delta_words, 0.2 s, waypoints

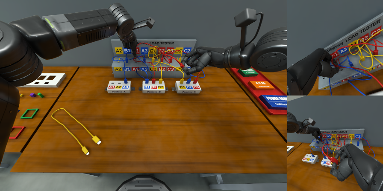R 142 238 336, -71 70 4, 5 0 100, 5, tips 18 32 107, 18 60 108, 7 45 62, -10 43 56, -22 41 50. L -47 290 542, 11 99 8, 6 8 -100, 0, tips 15 -38 124, 16 -57 126, 7 -45 63, -10 -43 56, -22 -41 51. Base. Head 0 36. Camera 428, 0 76 65, 100 0 0

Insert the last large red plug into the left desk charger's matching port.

R up 1 tipaway 0 close 5t501509495i502490495m500500500r500500500l500500501 L down 18 ccw 2 tipleft 1t502487496i502513495r500501500l500500500 B500500500 E499500
